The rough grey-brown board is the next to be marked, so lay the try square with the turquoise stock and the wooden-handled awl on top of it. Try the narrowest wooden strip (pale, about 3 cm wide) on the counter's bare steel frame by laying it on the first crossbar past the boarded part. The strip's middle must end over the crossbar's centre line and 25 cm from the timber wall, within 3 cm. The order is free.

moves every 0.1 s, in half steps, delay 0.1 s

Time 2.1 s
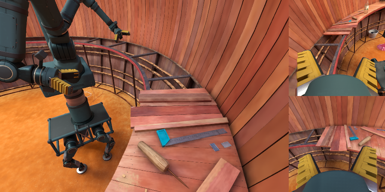C534 R435557364592532522524499403087e409469391 L451556557555532423419541459087e369481569

hold
R513506499500502500500
R532514495501504502500
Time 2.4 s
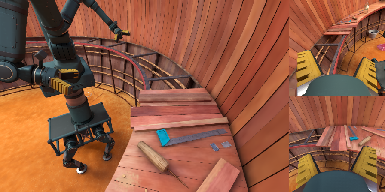C534 R435558364592532522523499403087e409469391 L451556557555532423419541459087e369481569

R549522493503512505500
R562528492504522507500
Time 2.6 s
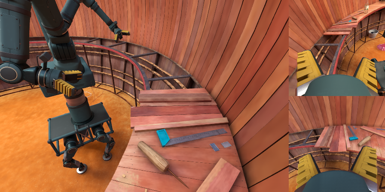C534 R438559363592532521522500403087e410469390 L450556557555532423419541459087e369481569

R563528492506528510500
R560526492507532512468
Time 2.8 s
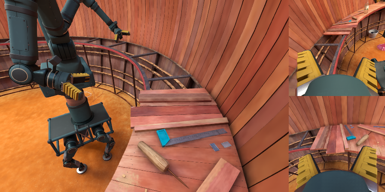C534 R447563362593535513512503401087e412470391 L451556557555532423419541459087e369481569

R556524491507534514500
R553524492507534514500
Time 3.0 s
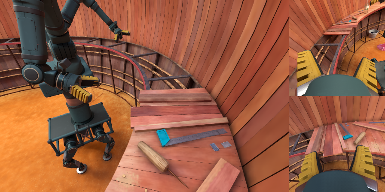C534 R453566361592539503500506400065e413469392 L451556557555532423419541459087e369481569

R555524493507534512500
R555526493507534512500
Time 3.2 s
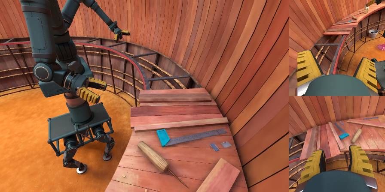C534 R459568360590544492487509401056e413468394 L450556557555532423419541459087e369481569

R555524493507534514500
R555524493507534514500
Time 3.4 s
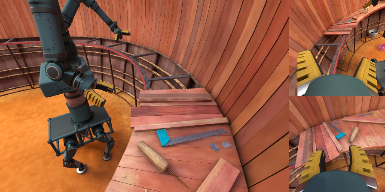C534 R464570359587547485478510403056e415468395 L451556557555532423419541459087e369481569

R553524492507534514500
R555526493507534514500
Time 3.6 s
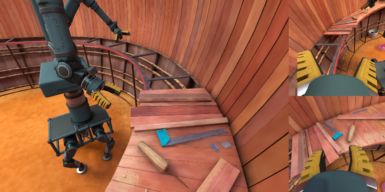C534 R471574358581553474462512408056e417468396 L450556557555532423419541459087e369481569

R545520494506526510500
R523510497503516505500
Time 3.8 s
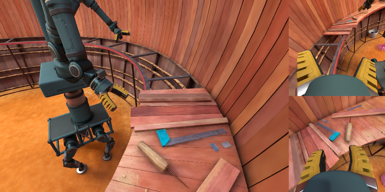C534 R477577358574557466451512414056e419469396 L451556557555532423419541459087e369481569

R511502498501508502500
R509502498500506502500
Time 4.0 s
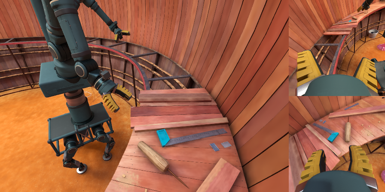C534 R479577357572559463447512416056e421470396 L451556557555532423419541459087e369481569

R509504498500506502500
R509506498501506502500
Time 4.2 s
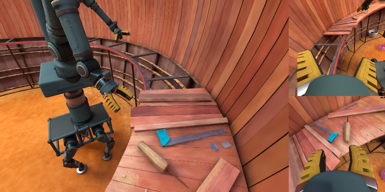C534 R480578357571559461445512417056e422470396 L450556557555532423419541459087e369481569

R509504498501506502500
R508504500501506502500e515502508
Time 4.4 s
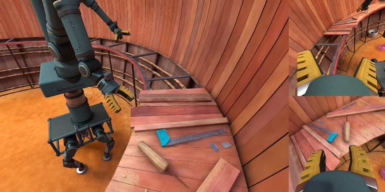C534 R481578357569560460443512419056e422470396 L451556557555532423419541459087e369481569

R508512500503506503500e529506517
R508514500503506503500e539508526
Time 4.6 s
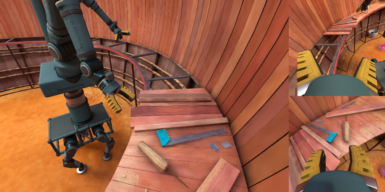C534 R482579357568561459441512420056e424470397 L450556557555532423419541459087e369481569

R508508500501506502500e541506536
R513498497500506502500e542504547
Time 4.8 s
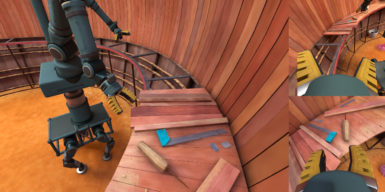C534 R483580357566562458439512422056e428471400 L451556557555532423418541459087e369481569

R521502497501512504500e559510561
R530510495503518507500e573520575
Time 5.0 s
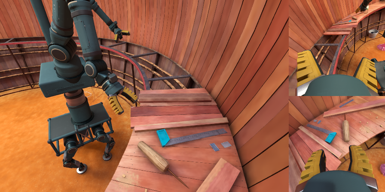C534 R484580356564563457437512423056e433472405 L450556557555532423419541459087e369481569

R534512496503520507500e574530579
R542516496504524509500e576540586
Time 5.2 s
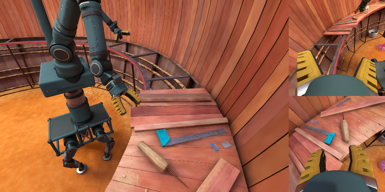C534 R488582356559565453431511428056e440474412 L451556557555532423419541459087e369481569

R549520493505528512500e575550583
R555524493507532512500e565554571
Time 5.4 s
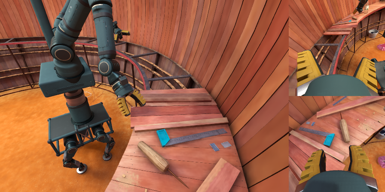C534 R491583355554568450426510433056e448478421 L450556557555532423419541459087e369481569

R555526493507534512500e551550547
R553524492507534512500e543548529
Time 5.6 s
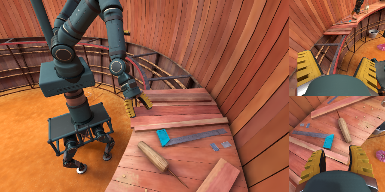C534 R499586354542572445417508445056e456484429 L451556557555532423419541459087e369481569

R551524494507532512500
R559528493505530512500
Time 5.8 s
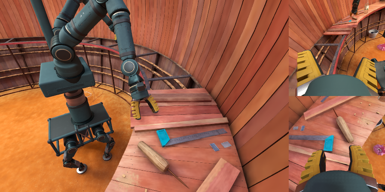C534 R505589353532576443410505457056e460489432 L450556557555532423419541459087e369481569

R563530492505528512500e527544472
R557526493504520507500e521538464
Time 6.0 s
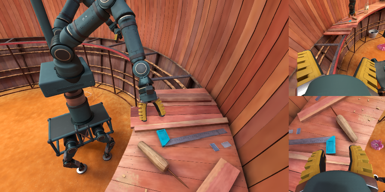C534 R511592353522578441406502467056e464494431 L451556557555532423419541459087e369481569

R543518492501510502500e514528468
R524510495e507514479
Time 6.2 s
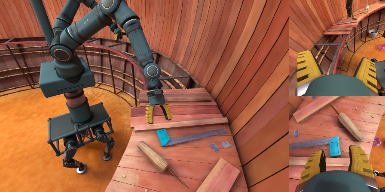C534 R517595352516579441404500473056e466498427 L451556557555532423418541459087e369481569

R511504498
R504500499500500500500
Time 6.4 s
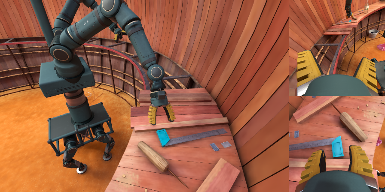C534 R519596351516579441403500474056e467500425 L451556557555532423419541459087e369481569

hold
hold
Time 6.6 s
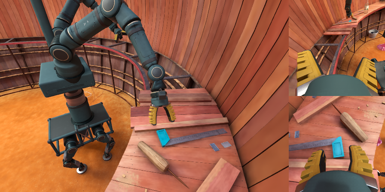C534 R520596351516579441403500474056e467500424 L451556557555532423419541459087e369481569

R503520488
R506540475e510530465
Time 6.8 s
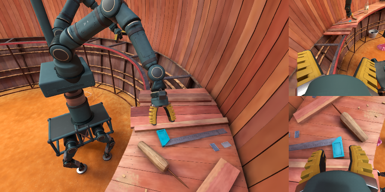C534 R520596351516579441403500474056e467500424 L451556557555532423419541459087e369481569

R510556465e513540454
R510560467e515546456
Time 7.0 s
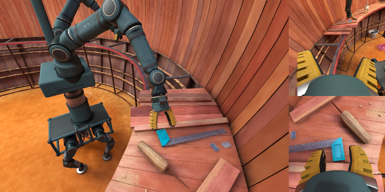C534 R521601348516579441403500474056e469504421 L451556557555532423418541459087e369481569

R507550477 L500500500
R503536488
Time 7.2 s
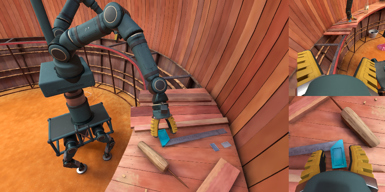C534 R522608344515579441403500474056e470509416 L451556557555532423419541459087e369481569

R501520496500498500500
hold
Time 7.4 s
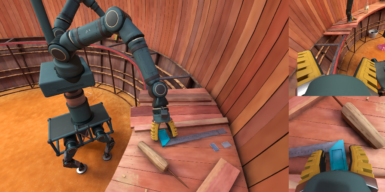C534 R522611344516579441403500474056e471512414 L451556557555532423419541459087e369481569

hold
R500500500500500500460
R500500500500500500460
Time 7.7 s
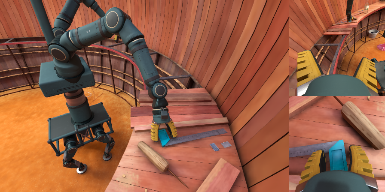C534 R522612343516579441404500473056e472513414 L451556557555532423419541459087e369481569

R500500500500500500460
R498500500500500500460
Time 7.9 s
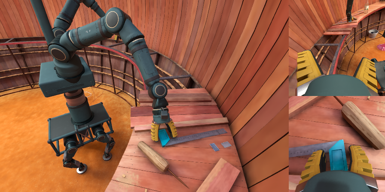C534 R522611344516579441404500473050e472513414 L451556557555532423419541459087e369481569

R498502500500500500490
R500502500500500500490
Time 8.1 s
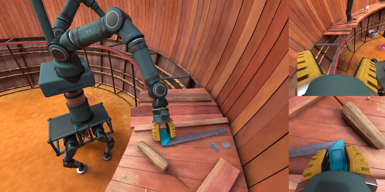C534 R522611344516579441404500473038e472513414 L450556557555532423419541459087e369481569

R500500500500500500490
R500490500500500500490
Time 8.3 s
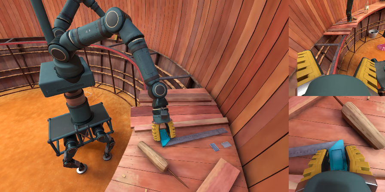C534 R522611343516579441404500473038e472513414 L450556557555532423419541459087e369481569

R500476500
R499458504
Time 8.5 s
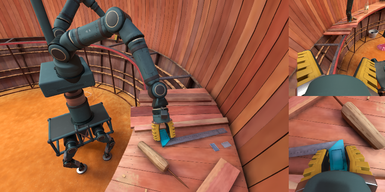C534 R522611344516579441404500473038e471512414 L451556557555532423419541459087e369481569

R498450510
R497454514
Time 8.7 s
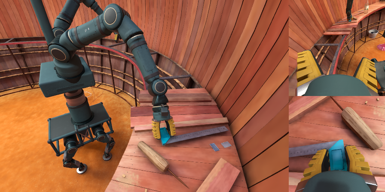C534 R522606344516579441404500473038e470509414 L451556557555532423418541459087e369481569

R497466514
R498484508
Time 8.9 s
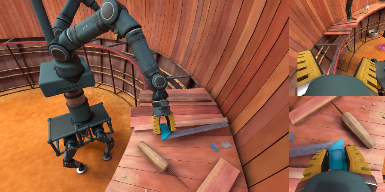C534 R522601345516579441404500473038e468504415 L451556557555532423419541459087e369481569

hold
R500500500
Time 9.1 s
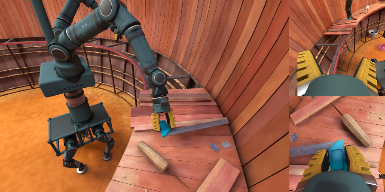C534 R521599346516579441404500473038e467503416 L451556557555532423419541459087e369481569

hold
R499498504
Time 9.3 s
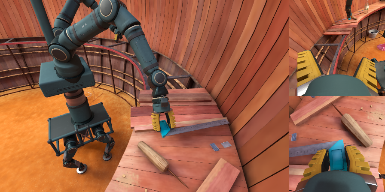C534 R521599346516579441404500473038e467503416 L451556557555532423418541459087e369481569

R495496519
R489494538500502500500
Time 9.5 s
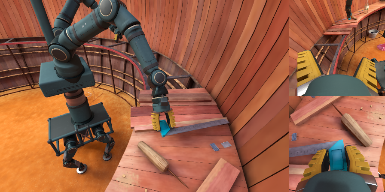C534 R521599347516579441404500473038e467502416 L451556557555532423419541459087e369481569

R483492564500504500500
R479492581500508500500
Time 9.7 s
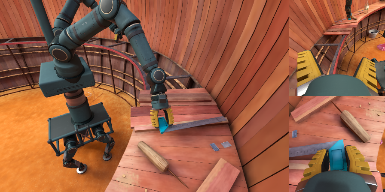C534 R520598352516579441403500474038e467501419 L451556557555532423419541459087e369481569

R476492591500510500500
R474492594500510500500
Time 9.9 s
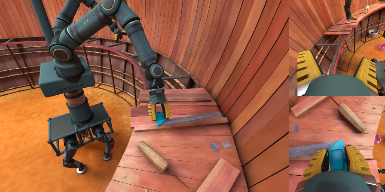C534 R517597362514579441403500477038e466498426 L451556557555532423419541459087e369481569

R474492594500512500500
R473494596500512500500
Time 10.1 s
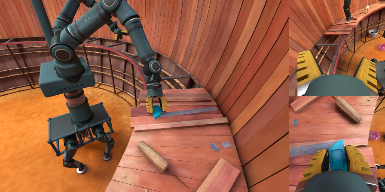C534 R514597372512579440402500481038e465495435 L451556557555532423418541459087e369481569

R475498599502512500500
R475502597501512502500
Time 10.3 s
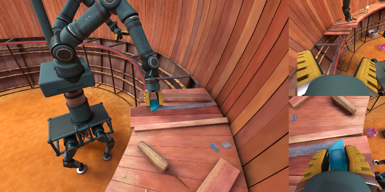C534 R511596382510579440401501485038e463493442 L451556557555532423419541459087e369481569

R473504596500510502500
R474506594500510500500e482492549
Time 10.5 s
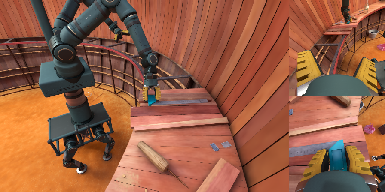C534 R509596393506580440401500489038e461492449 L451556557555532423419541459087e369481569

R473514596500510500500
R477522589500508500500e490504541
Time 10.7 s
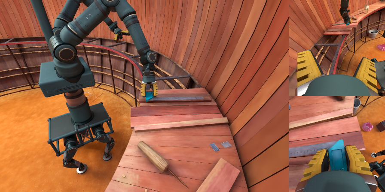C534 R506597401505579439400500492038e459491455 L451556557555532423418541459087e369481569

R482530568e500512527
R488538551
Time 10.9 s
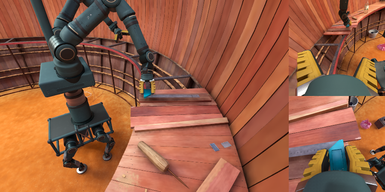C534 R504599411503579439400500495038e458491460 L451556557555532423419541459087e369481569

R494536527
R497530514
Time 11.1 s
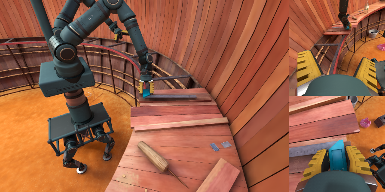C534 R502604417503579439400500496038e459493463 L451556557555532423419541459087e369481569

R499516504
R500508500500500500521
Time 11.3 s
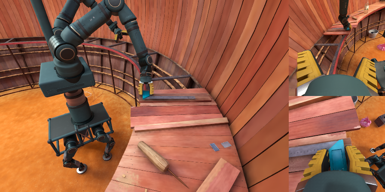C534 R502607418502579439400500496038e460496464 L451556557555532423419541459087e369481569

hold
hold
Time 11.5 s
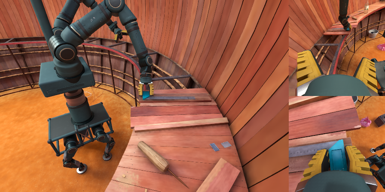C534 R502608418502579439400500496038e460497465 L451556557555532423419541459087e369481569

hold
hold
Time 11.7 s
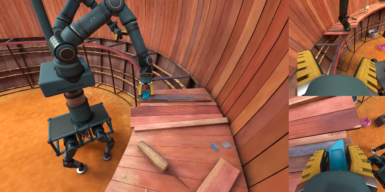C534 R502608418502579439400500496048e460497465 L451556557555532423419541459087e369481569

hold
hold
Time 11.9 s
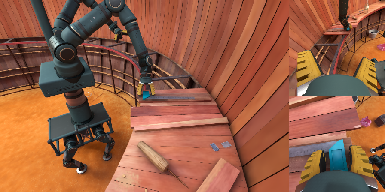C534 R502608418502579439400500496057e460497465 L451556557555532423419541459087e369481569

hold
R500480500
R501458496
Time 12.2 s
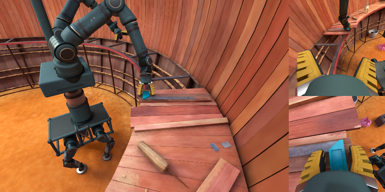C534 R502607418502579439400500496057e460497465 L451556557555532423418541459087e369481569

R501442478
R501440453500496500500
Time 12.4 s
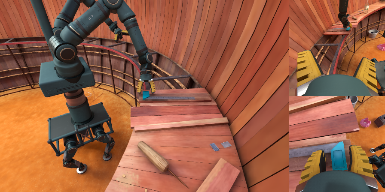C534 R502603418503579439400500496057e458493463 L451556557555532423418541459087e369481569

R503458425500486500500
R504484404500478500496
